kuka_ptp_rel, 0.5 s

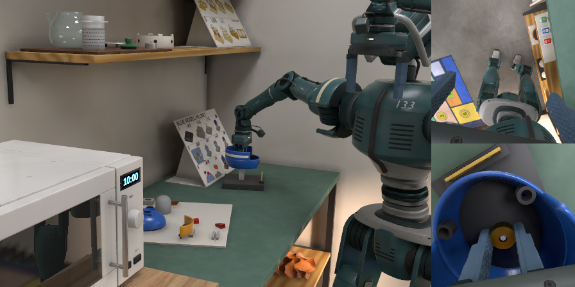R joints 68 115 -127 46 -37 60 150, -64 -786 99, 0 0 -100, 84 54 0, 27. L joints 153 30 -111 97 -36 99 -119, 333 117 508, 0 0 -100, 0 -100 0, 110. Torso joints 491. Base. Camera 1262 797 619, -59 -78 -21, -80 60 2

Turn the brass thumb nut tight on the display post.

R: PTP_REL {A1 0.17, A2 -0.03, A3 0.09, A4 -0.61, A5 0.26, A6 0.63, A7 -0.10}
R: GRIP(50.5)
L: PTP_REL {A1 0.02, A2 -0.07, A3 0.03, A4 -0.01, A5 0.03, A6 -0.01, A7 0.05}
